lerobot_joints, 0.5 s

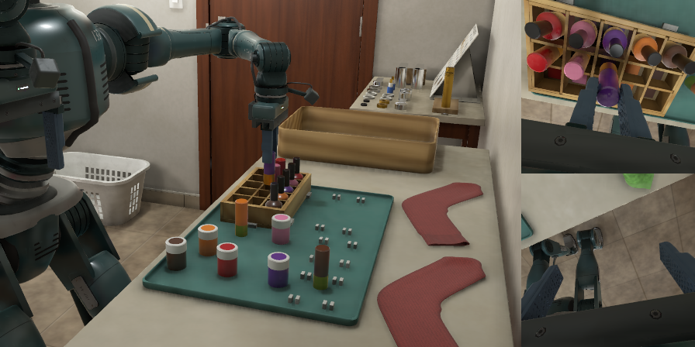R joints 118 76 -89 128 -67 107 -124, 310 -301 270, 0 0 -100, 0 -100 0, 110. L joints 82 81 -82 127 -92 90 56, 339 330 121, 0 0 -100, 17 -99 0, 23. Torso joints 382. Base. Camera 886 -786 520, -43 84 -33, 89 46 2
{"right_j1.pos": 117.8, "right_j2.pos": 75.9, "right_j3.pos": -89.3, "right_j4.pos": 127.8, "right_j5.pos": -66.9, "right_j6.pos": 107.3, "right_j7.pos": -124.5, "right_grip.pos": 100, "left_j1.pos": 81.5, "left_j2.pos": 81.0, "left_j3.pos": -82.5, "left_j4.pos": 127.2, "left_j5.pos": -91.5, "left_j6.pos": 90.5, "left_j7.pos": 55.7, "left_grip.pos": 21, "t1.pos": 381.5, "forward.pos": 0.0, "left.pos": 0.0, "turn_left.pos": 0.0}

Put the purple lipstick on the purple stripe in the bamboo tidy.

{"right_j1.pos": 117.8, "right_j2.pos": 75.9, "right_j3.pos": -89.3, "right_j4.pos": 127.8, "right_j5.pos": -66.9, "right_j6.pos": 107.3, "right_j7.pos": -124.5, "right_grip.pos": 100, "left_j1.pos": 78.9, "left_j2.pos": 80.9, "left_j3.pos": -84.0, "left_j4.pos": 127.0, "left_j5.pos": -94.4, "left_j6.pos": 87.3, "left_j7.pos": 55.7, "left_grip.pos": 16, "t1.pos": 381.5, "forward.pos": 0.0, "left.pos": 0.0, "turn_left.pos": 0.0}
